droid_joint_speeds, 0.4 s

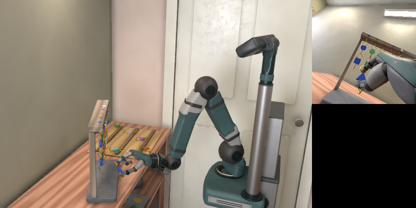R joints -35 19 144 -81 16, 469 319 110, 61 64 -47, 53 11 84, 15, tips 15 25 124, 16 68 126, 6 44 69. Torso joints 468. Base. Camera -97 1491 798, 32 -90 -30, -94 -34 3

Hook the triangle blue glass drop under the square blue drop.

[-0.08, 0.25, -0.20, -0.27, 0.06, 1.00, 0.000, 0.000, 0.000, 0.000, 0.000, 0.000, 0.000, 0.000, 0.000, 0.000, 0.000, 0.000, 0.000]
